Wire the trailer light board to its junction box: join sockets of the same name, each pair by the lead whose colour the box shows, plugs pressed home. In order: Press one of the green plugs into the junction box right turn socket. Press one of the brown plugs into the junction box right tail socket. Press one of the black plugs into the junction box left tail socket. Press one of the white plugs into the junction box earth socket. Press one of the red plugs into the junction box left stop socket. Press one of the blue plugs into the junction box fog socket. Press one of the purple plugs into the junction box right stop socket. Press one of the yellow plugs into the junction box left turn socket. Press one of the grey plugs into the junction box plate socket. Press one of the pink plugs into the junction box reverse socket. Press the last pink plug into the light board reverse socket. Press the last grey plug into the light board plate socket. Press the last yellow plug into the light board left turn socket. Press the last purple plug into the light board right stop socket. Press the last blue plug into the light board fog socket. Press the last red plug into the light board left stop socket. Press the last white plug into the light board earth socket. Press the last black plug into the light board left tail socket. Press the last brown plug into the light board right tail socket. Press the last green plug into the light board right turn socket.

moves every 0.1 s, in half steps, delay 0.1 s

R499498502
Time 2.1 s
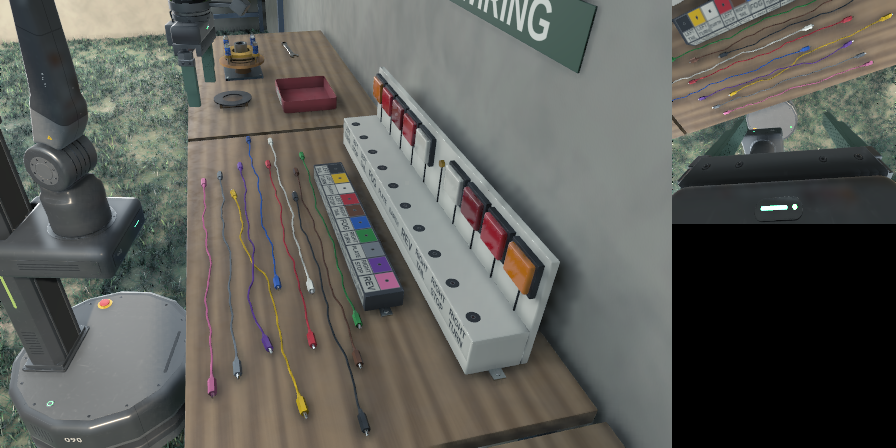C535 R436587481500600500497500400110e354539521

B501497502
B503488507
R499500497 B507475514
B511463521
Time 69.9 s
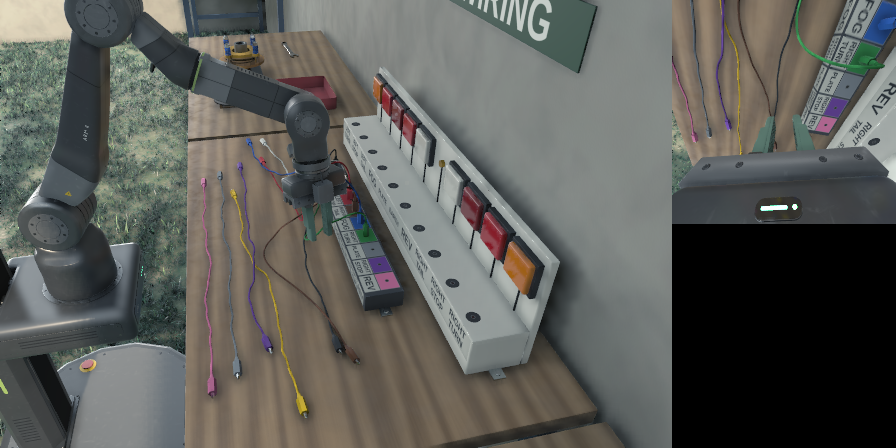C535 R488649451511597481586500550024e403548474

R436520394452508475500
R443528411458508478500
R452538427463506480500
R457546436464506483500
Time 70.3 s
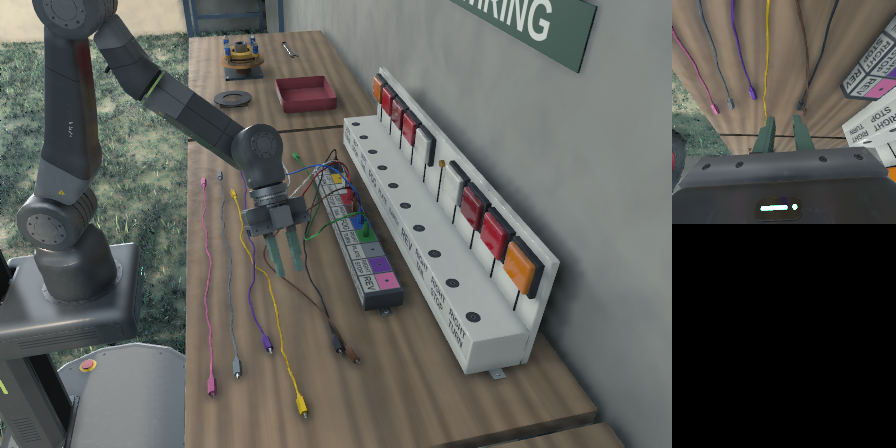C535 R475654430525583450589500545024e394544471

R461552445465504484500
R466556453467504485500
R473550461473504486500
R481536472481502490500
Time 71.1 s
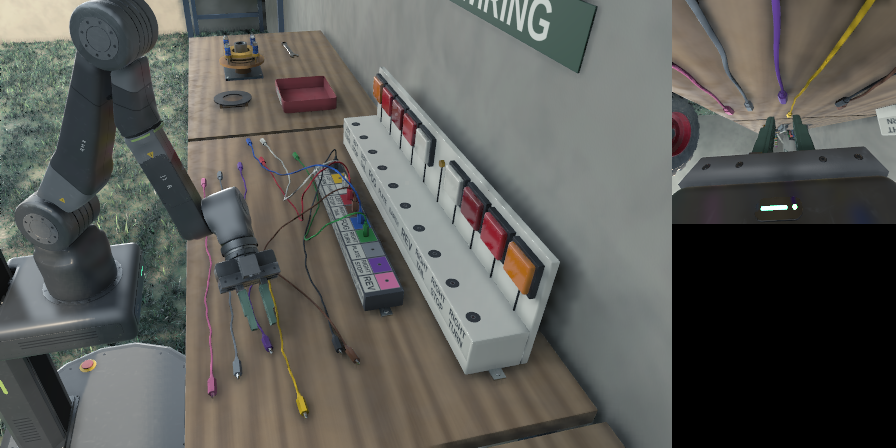C535 R465670415533558425591500541024e411553460

R499506497
R501518494
R502528492498502499500
R502532492
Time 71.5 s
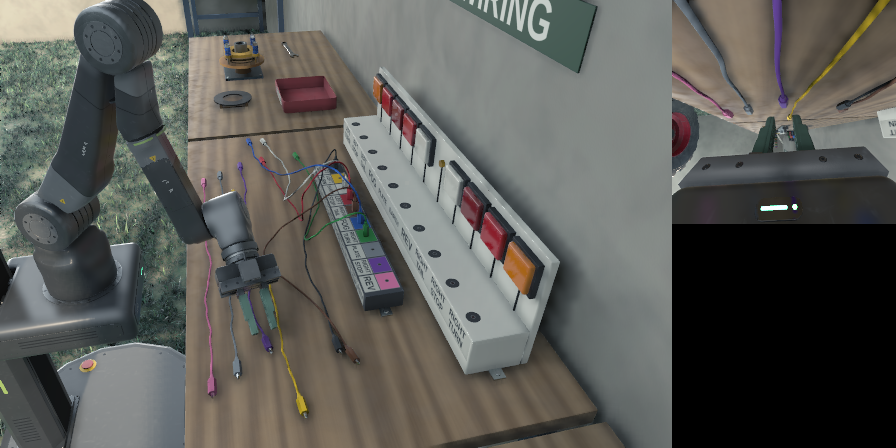C535 R465673414533558425591500541024e413554458

R502528496
R500520500500500500476
R499510502
hold
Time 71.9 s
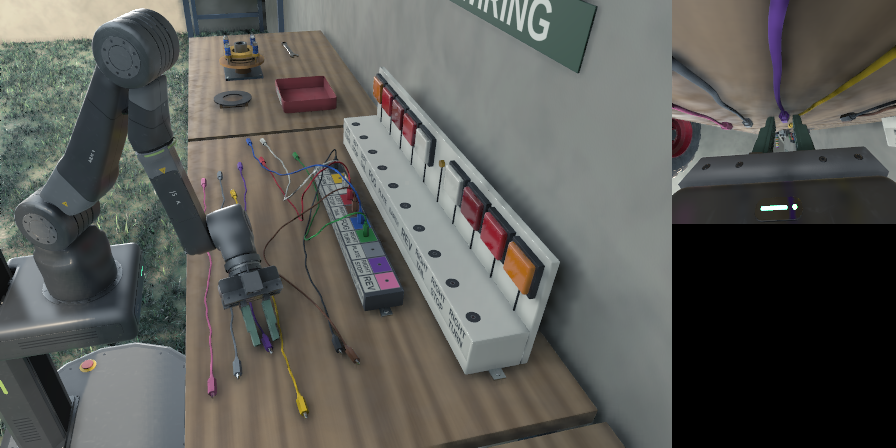C535 R465679413533557425592500540024e419559456

hold
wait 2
R497496501
R499480502504500500500
R503460504510500503500
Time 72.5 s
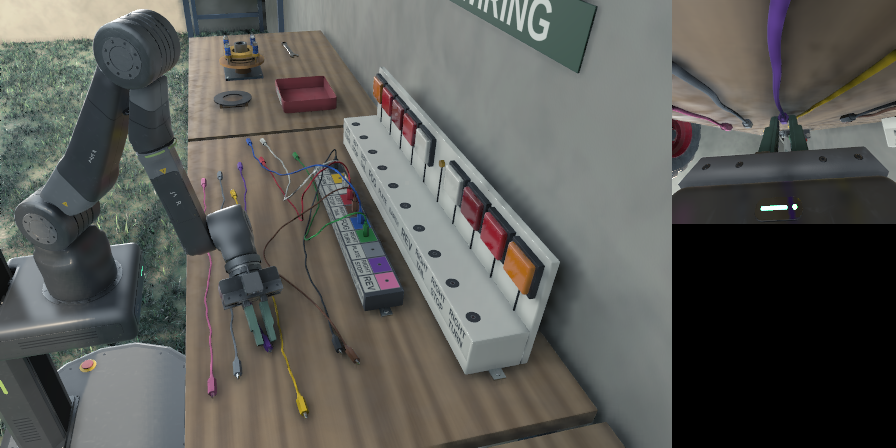C535 R466679413533557425592500540013e419559456

R511446513516500508500
R524442524523498512500
R532440533529498513500
R537444537531500514500
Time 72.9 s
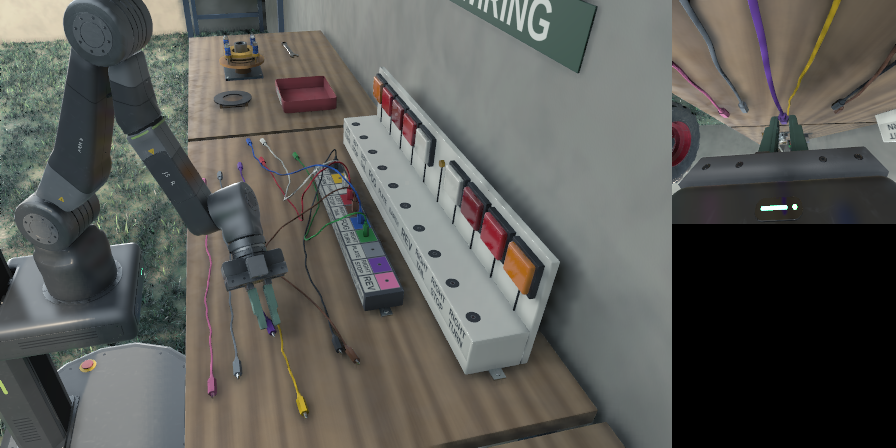C535 R469668415530568432591501541013e407550461

R537450542531500514500
R536454544531500514500
R545454556536498517500
R557454573545498522500
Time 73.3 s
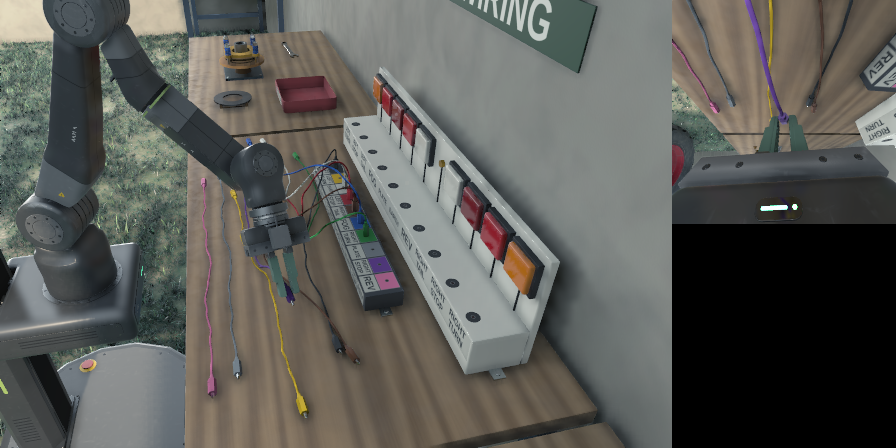C535 R477657424522584450591500541013e399546468

R563454585550498524500
R568456590550498524500
R577462581550498524500
R585470570550498524500
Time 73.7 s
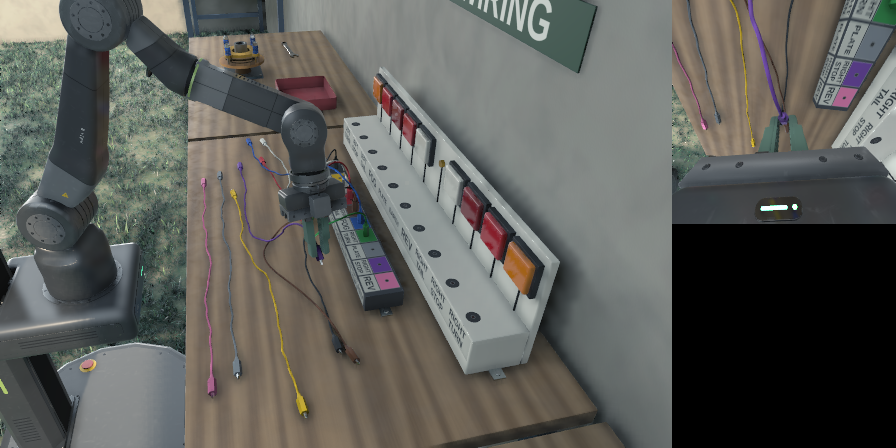C535 R491647441508598483590500543013e405549469

R593482556549498523500
R597490547547498522500
R590510536547500522500
R577538529548500525500
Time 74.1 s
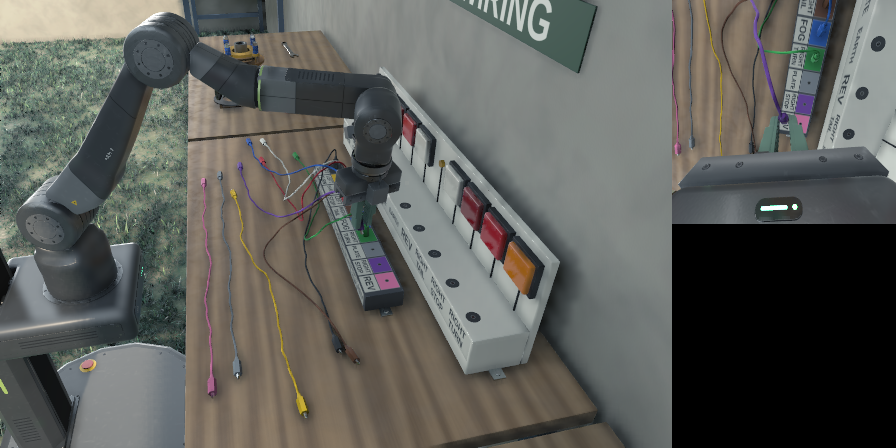C535 R512641455490598519589500545013e429565466

R548570516542500522500
R513598505534500518500
R488590496523502512500
R480564494511502506500
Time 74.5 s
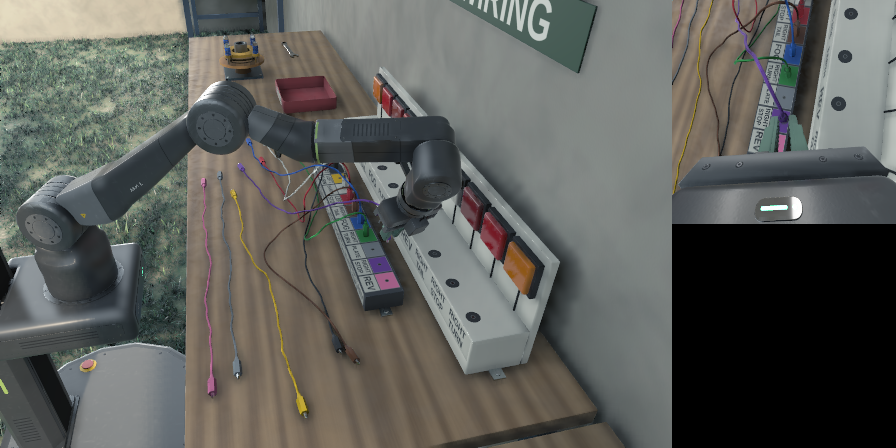C535 R524652460476586545589500546013e449590458

R484534496
R489514499
hold
hold
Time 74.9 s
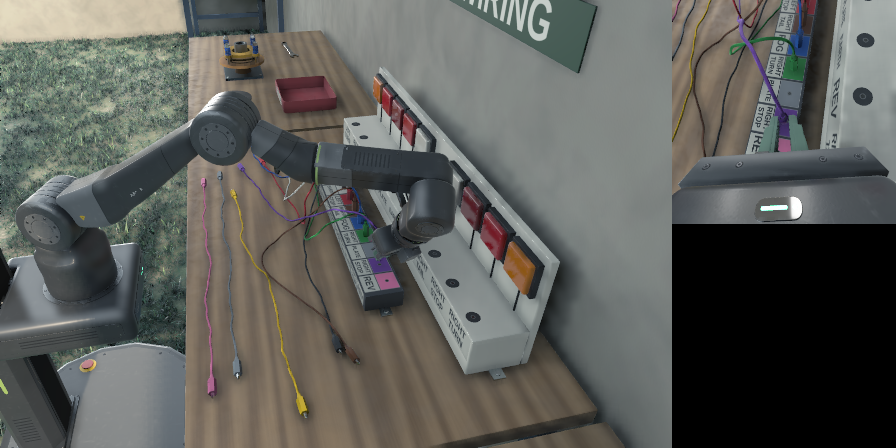C535 R521664459474581552589500546013e449592456

R497500501
R497504501
R497508501
R497510501
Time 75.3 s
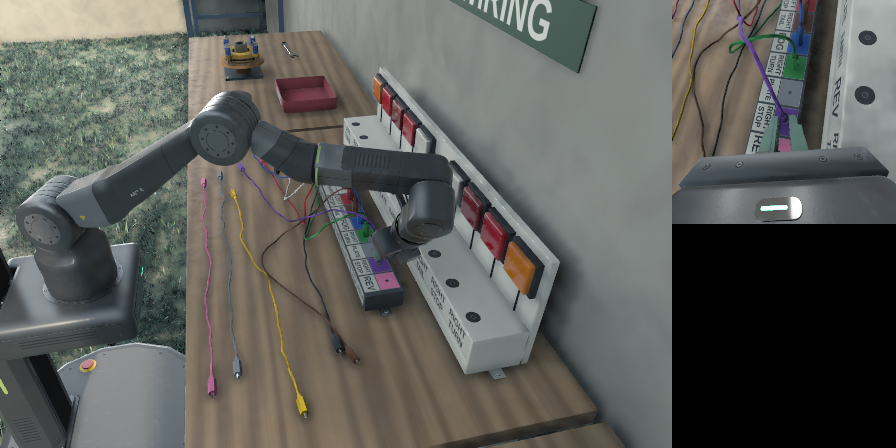C535 R521665459474581552589500546013e450592456

R497512501
R497514501
R497514501
R497518501
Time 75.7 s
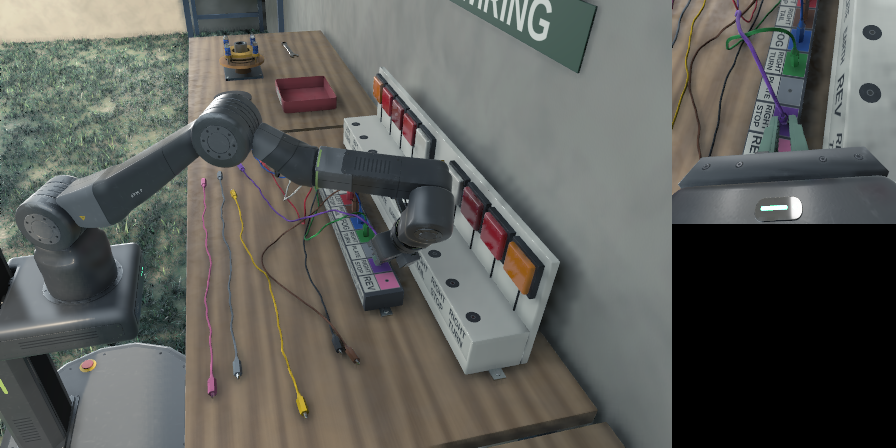C535 R520667459474581552589500546013e450593456

R497522501
R497522501
R498522499
R498518499497500501500
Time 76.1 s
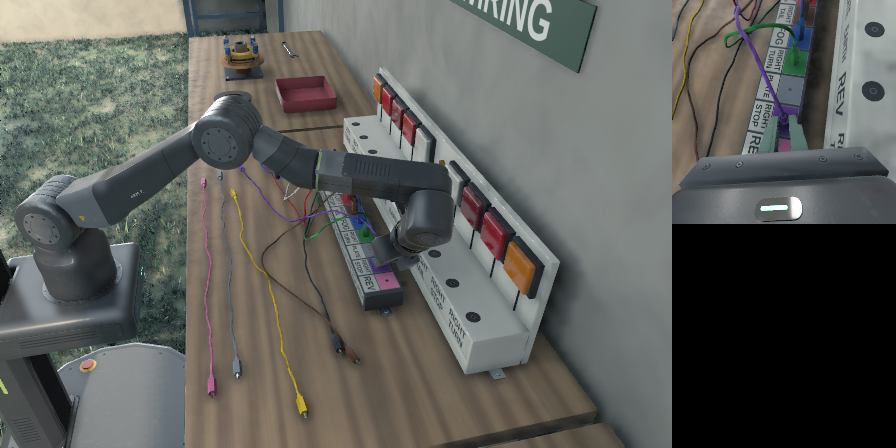C535 R520669459474581553589499546013e451594456

R497510501
R497502501
R497496501
R497494501
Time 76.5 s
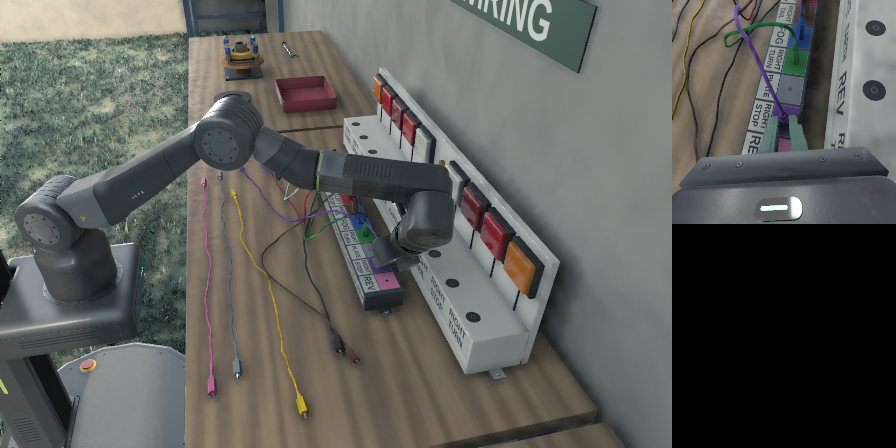C535 R520669459473581552589500546013e451595456

hold
hold
R496494498500500500511
hold
hold
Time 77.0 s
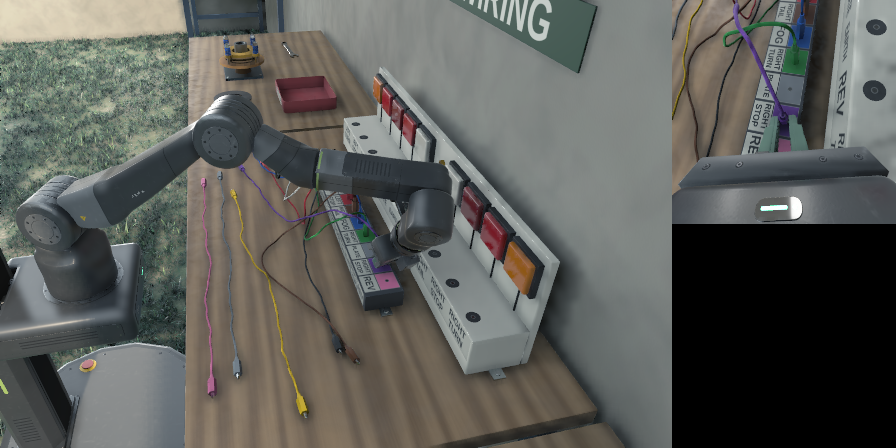C535 R520669459473581552589500546013e450594456

hold
hold
hold
R501490498498504499500
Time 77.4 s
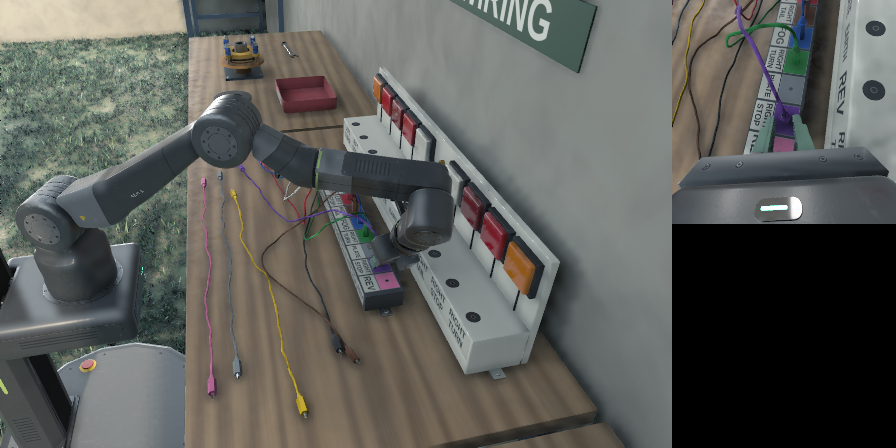C535 R520668458473581552589500546024e450594456

R505472491495510497500
R502452483491518495500
R497434480487530495500
R481428488480540494500
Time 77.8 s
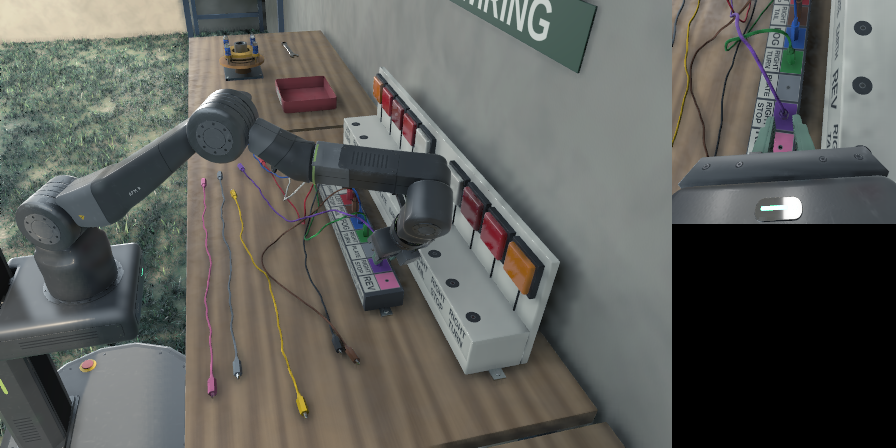C535 R521663456479584551592500539024e448589455

R461438506478546495500
R447454524477548497500
R442466533476548499500
R442478537475548500500
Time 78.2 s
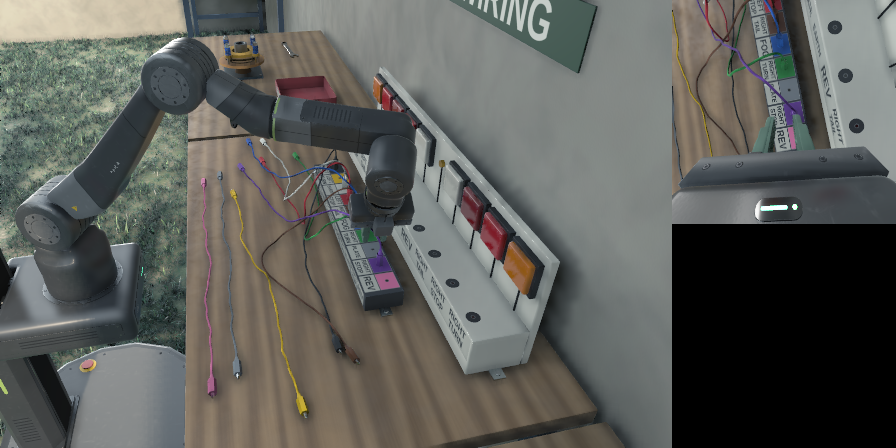C535 R514650457497591541600501506024e431568460

R443488544476548503500
R443496552477550506500
R443500553477550508500
R443502553478548511500
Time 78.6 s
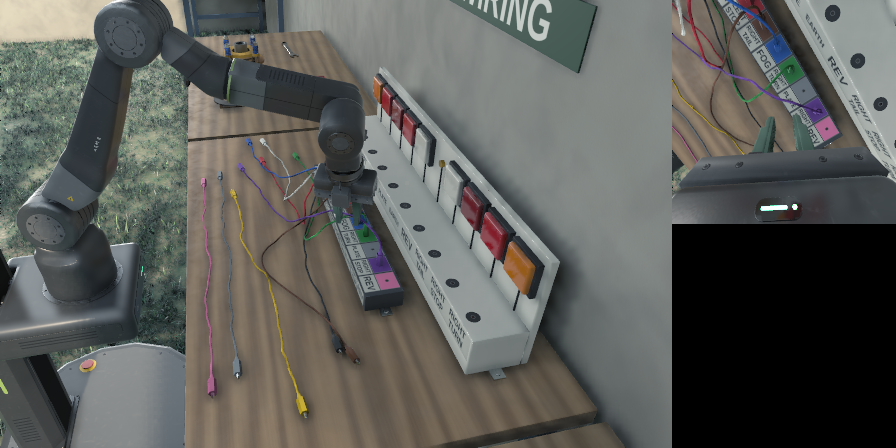C535 R502647466507597522595500469024e413554470

R444504554480548512500
R444504554481550515500
R444502554483550516500
R443502556484548517500
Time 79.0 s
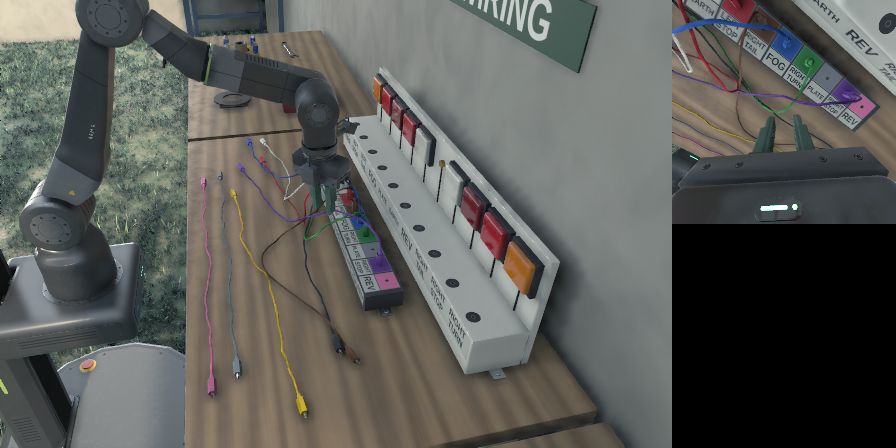C535 R490648478503600505577500436024e404549478

R443502556485548519500
R446502555487550520500
R446502555489550521500
R446502555492550523500
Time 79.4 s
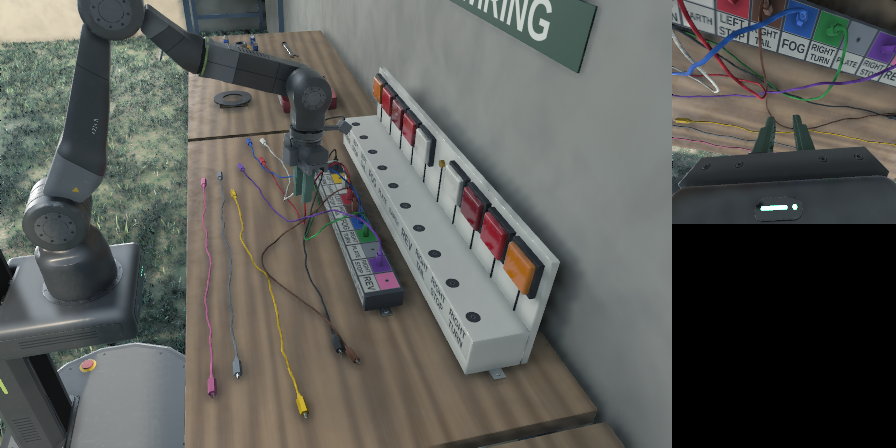C535 R478649491489599494548500412024e402549485

R448504556494550524500
R448504556497550523500
R446502555499548524500
R446502555500548525500
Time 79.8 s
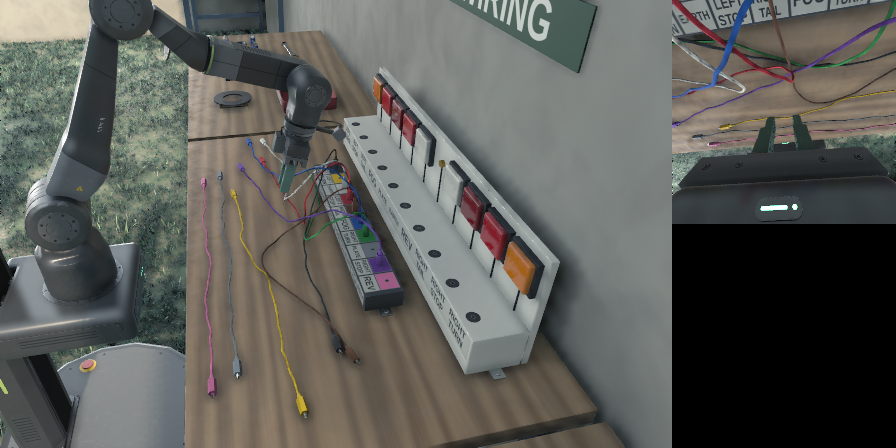C535 R466650503470595496512500401024e403550490

R451504555503550524500
R451504555504550522500
R450504553506548523500
R451510551510548523500
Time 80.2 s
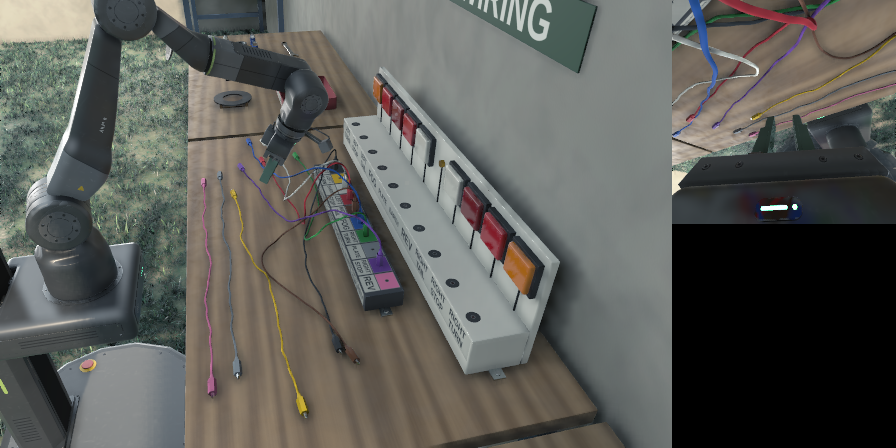C535 R455651515455589511475500403024e404551491

R454518548514550521500
R458526546515550519500
R459534544515550519500
R460540542516550517500
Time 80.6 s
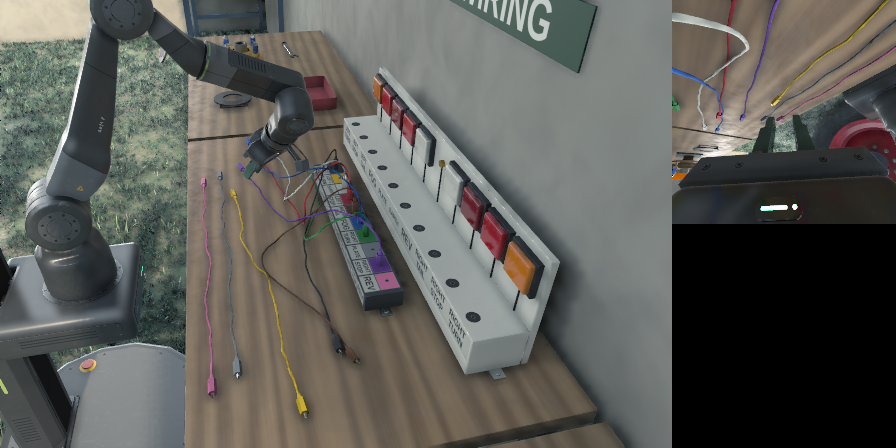C535 R446654525450580533445500416024e403550490

R460540538517550516500
R461540536520548513500
R461540536521546511500
R468534531516540508500
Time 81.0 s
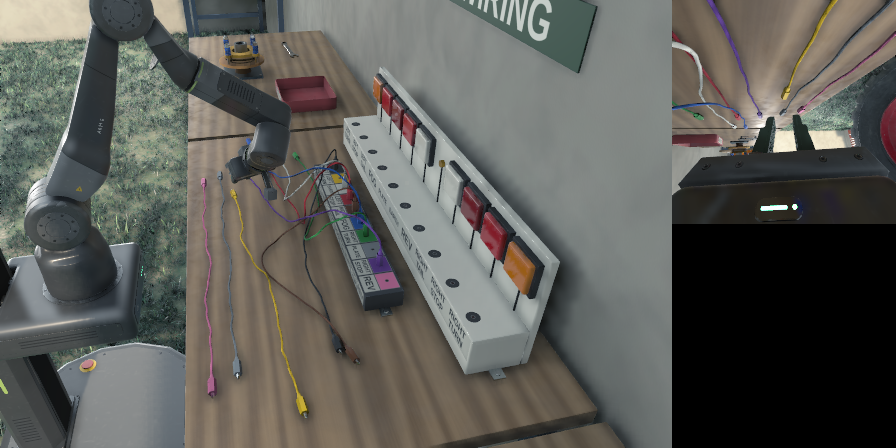C535 R436664536459566563416500446024e404550489

R478524520512528504500
R486514509508516502500
R494506503
hold
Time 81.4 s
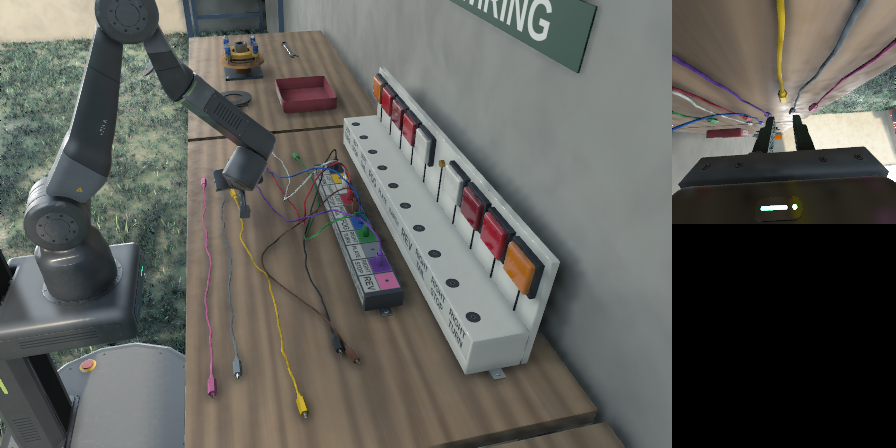C535 R431670541472558577406500466024e406551488

R497498501500500500500
hold
hold
hold
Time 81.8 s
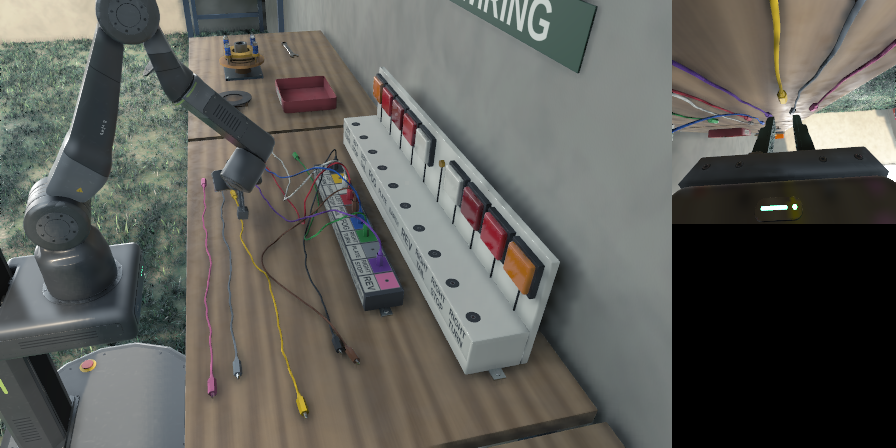C535 R431670541473557577406500467024e406551488

hold
hold
R499500497
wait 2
R498498499
hold
R498500499
R498508504
R496518507
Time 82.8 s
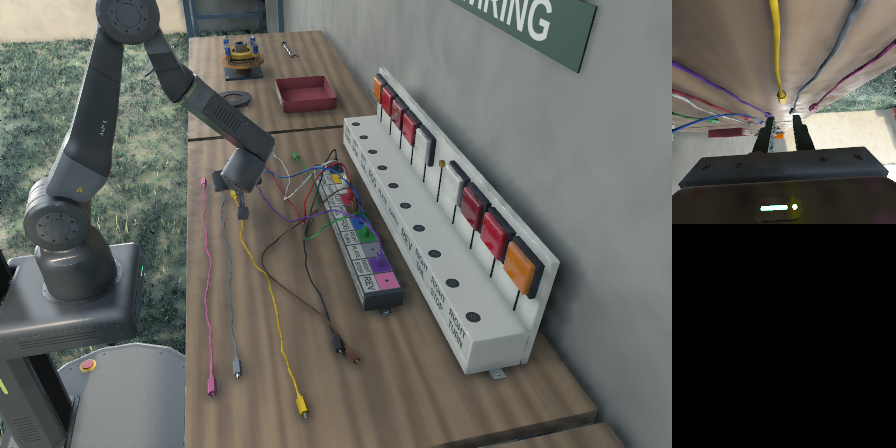C535 R431670541473557577406500467024e407551488

R496528507
R495532506
R498528504
R498520499501500498476
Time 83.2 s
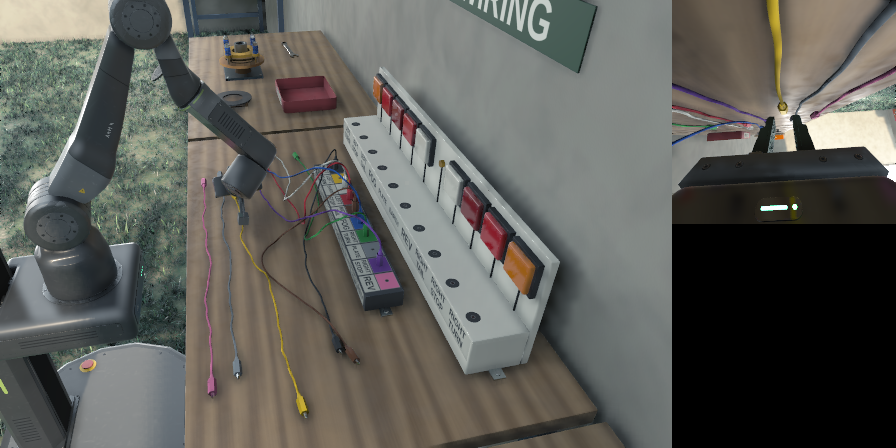C535 R431676542473557577406500467024e411555491

R498510499
R498504499500500500500
hold
R500496500
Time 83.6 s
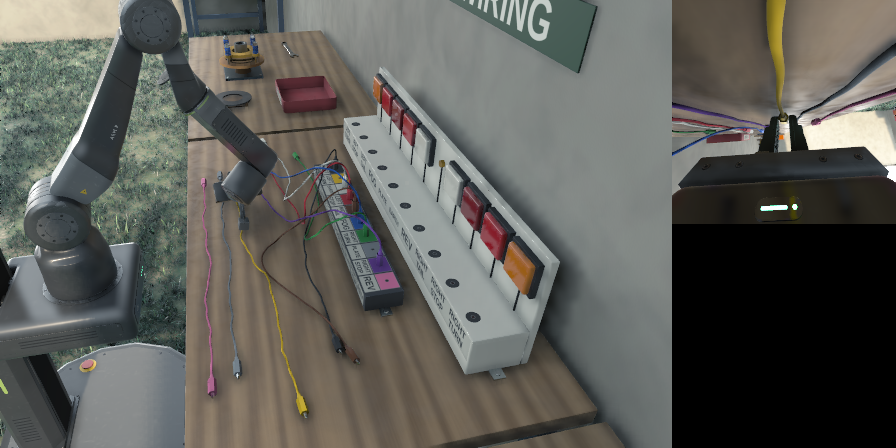C535 R431679542473557577406500467013e414557492

R500480500496500498500
R504458500490502497500
R526436502475508491500
R552420505459512488500
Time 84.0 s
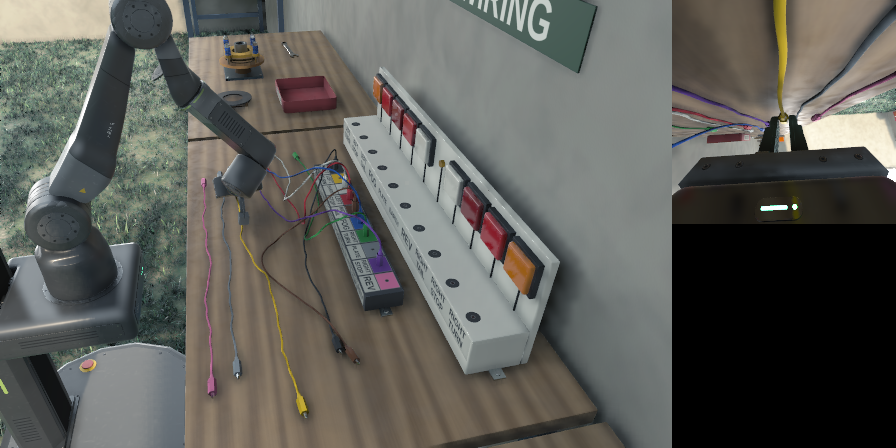C535 R431676543473559576406500467013e408553491

R569416507451514486500
R582422507448516486500
R594432506448518486500
R601440506447518488500
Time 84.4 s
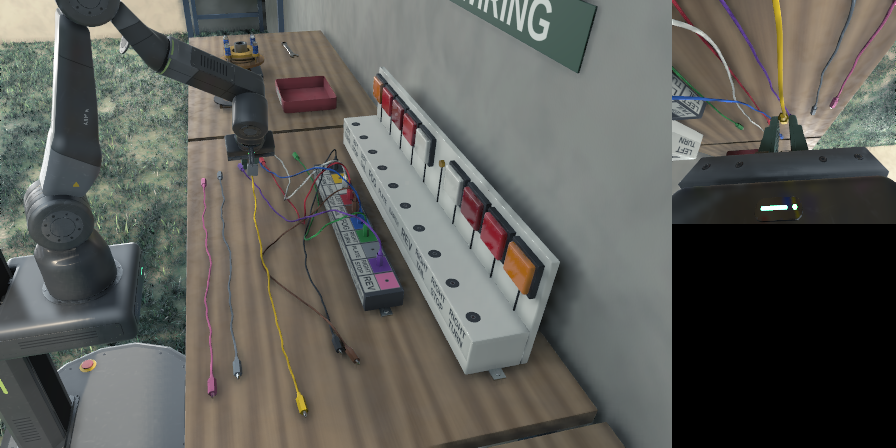C535 R443659544485581556403499475013e389544489

R604448505447516490500
R607456507446516492500
R611466509445516493500
R612476511446516496500
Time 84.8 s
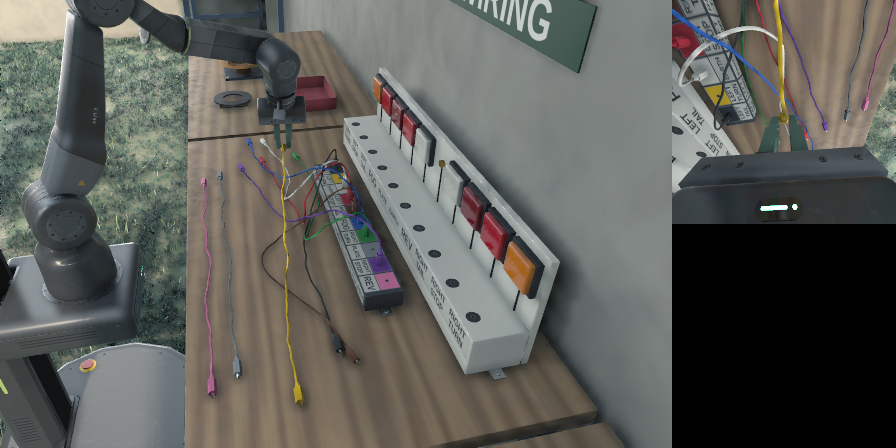C535 R468645545498599517401500490013e394548498

R612488514446516499500
R611498516446516499500
R595518514448516500500
R577538509451514503500
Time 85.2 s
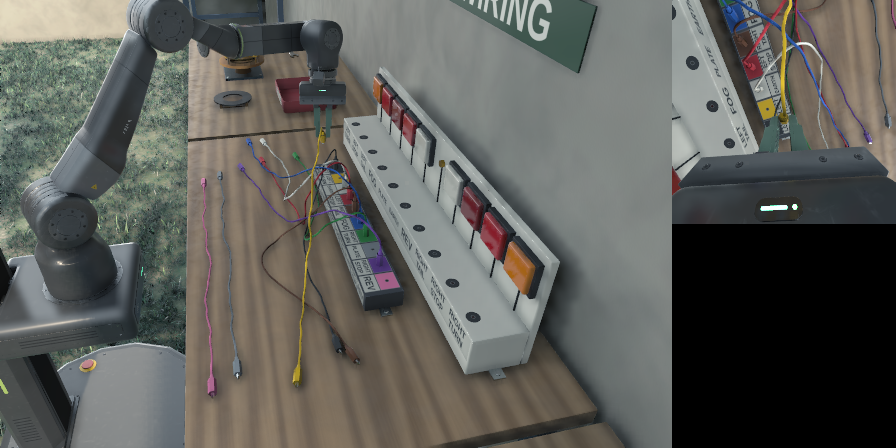C535 R493641549500597477400500502013e414567518

R546570502455512504500
R512600495461510505500
R489592492473508504500
R481562492
